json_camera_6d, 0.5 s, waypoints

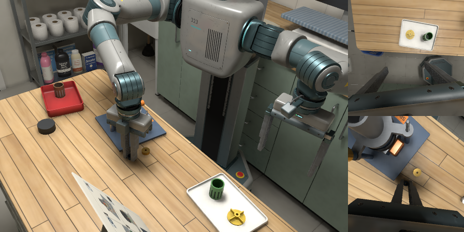R -138 123 1066, -6 78 62, 89 32 -32, 17. L 291 108 876, -6 78 62, -78 -43 47, 128. Camera 777, 5 -79 -62
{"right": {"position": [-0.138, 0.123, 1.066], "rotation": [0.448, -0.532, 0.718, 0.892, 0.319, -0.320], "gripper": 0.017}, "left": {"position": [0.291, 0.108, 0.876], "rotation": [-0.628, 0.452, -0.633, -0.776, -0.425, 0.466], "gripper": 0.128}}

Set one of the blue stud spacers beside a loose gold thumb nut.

{"right": {"position": [-0.138, 0.125, 1.067], "rotation": [0.452, -0.533, 0.715, 0.890, 0.321, -0.323], "gripper": 0.030}, "left": {"position": [0.291, 0.108, 0.876], "rotation": [-0.628, 0.452, -0.633, -0.776, -0.425, 0.466], "gripper": 0.128}}
